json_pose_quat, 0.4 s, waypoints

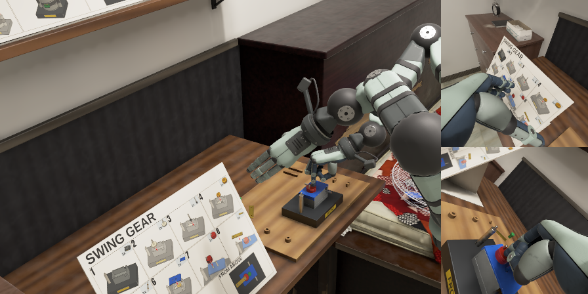R 470 -65 105, 27 25 -93, 83 43 35, 0, tips 18 37 68, 14 40 104, 5 37 63, -8 34 56. L 454 235 342, 65 -37 -66, -30 -93 23, 81, tips 13 10 103, 18 -89 104, 3 -89 105, -11 -90 102. Base. Camera 17 1098 882, 48 -74 -47, -86 -51 -7
{"right": {"position": [0.470, -0.065, 0.105], "rotation": [0.052, 0.505, 0.843, 0.177], "gripper": 0.000, "thumb": [0.018, 0.037, 0.068], "index": [0.014, 0.040, 0.104], "middle": [0.005, 0.037, 0.063], "ring": [-0.008, 0.034, 0.056]}, "left": {"position": [0.454, 0.235, 0.342], "rotation": [0.166, 0.906, -0.095, 0.377], "gripper": 0.081, "thumb": [0.013, 0.010, 0.103], "index": [0.018, -0.089, 0.104], "middle": [0.003, -0.089, 0.105], "ring": [-0.011, -0.090, 0.102]}, "base": [0.000, 0.000, 0.000]}

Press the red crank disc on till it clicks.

{"right": {"position": [0.469, -0.066, 0.095], "index": [0.015, 0.039, 0.104], "middle": [0.005, 0.036, 0.063]}}
